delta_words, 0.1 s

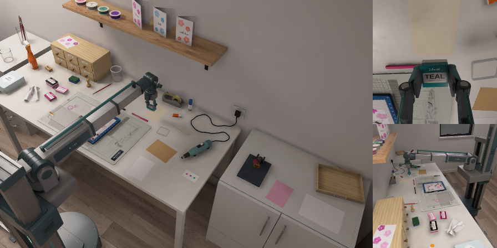R -148 1437 1530, 0 100 0, 85 0 -53, 39. Base. Camera 2303, 4 72 69, 100 -6 0

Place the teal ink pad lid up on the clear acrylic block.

R right 43 down 8 near 61 tipaway 0 close 39
